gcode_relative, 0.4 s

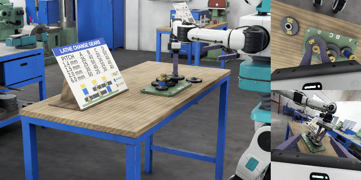R 366 -179 1036, 56 82 -7, 81 -54 22, 128. L 522 -45 940, 0 0 -100, -41 91 0, 31. Base. Camera -395 2007 1441, 48 -84 -26, -87 -50 0

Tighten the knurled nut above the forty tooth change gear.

T2 G91 G1 X-0.2 Y0.2 Z-0.2 A0.1 B0.0 C-40.4 S20.0
